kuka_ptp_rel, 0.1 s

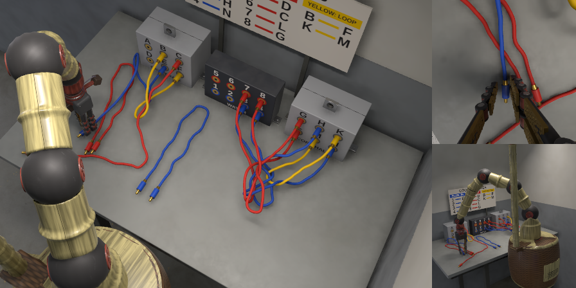R joints -42 30 28 92 0 30 -125, 451 387 30, -1 0 -100, -22 -98 0, 26. Torso joints 261. Base. Camera -112 -385 1450, 44 23 -87, 50 -86 2

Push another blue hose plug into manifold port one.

PTP_REL {A1 0.08, A2 0.28, A3 0.15, A4 -0.13, A5 0.01, A6 -0.31, A7 -0.08}
